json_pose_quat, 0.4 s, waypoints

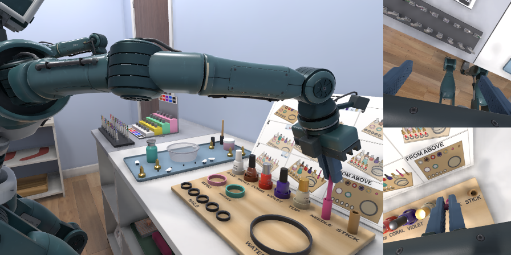R 486 -722 119, 40 -15 -90, -36 -93 0, 7. L 393 223 263, 0 0 -100, 0 -100 0, 110. Base. Camera -37 -863 335, 65 72 -23, 74 -67 -1
{"right": {"position": [0.486, -0.722, 0.119], "rotation": [0.039, 0.960, -0.178, 0.215], "gripper": 0.007}, "left": {"position": [0.393, 0.223, 0.263], "rotation": [0.000, 1.000, 0.000, 0.000], "gripper": 0.110}, "base": [0.000, 0.000, 0.000]}

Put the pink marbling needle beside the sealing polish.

{"right": {"position": [0.486, -0.722, 0.118], "rotation": [0.040, 0.959, -0.177, 0.216], "gripper": 0.036}}
